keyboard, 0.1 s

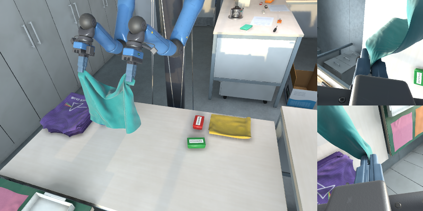R -406 460 877, -24 82 -52, -33 -57 -75, 3. L -160 460 761, -22 82 -52, 33 57 75, 7. Base. Camera 1713, -5 63 78, 100 8 0

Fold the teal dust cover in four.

R> x3
